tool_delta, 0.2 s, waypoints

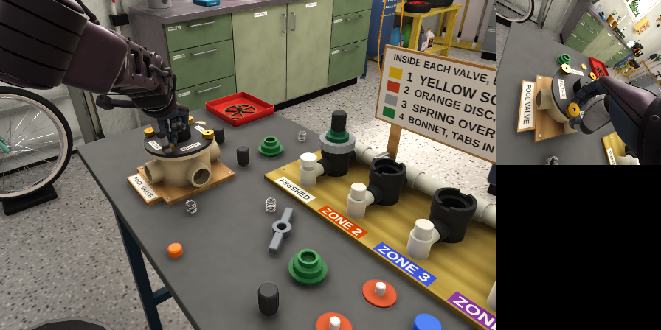R -176 354 656, 0 100 0, 6 0 100, 22, tips 8 21 103, 21 56 106, 6 55 106, -8 36 47, -18 35 43. Base. Camera 471, -2 53 85, 100 5 0

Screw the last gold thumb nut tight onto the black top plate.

R490497488500500500524t503488501i500515499m499515499r500499503l500499503 B500500500
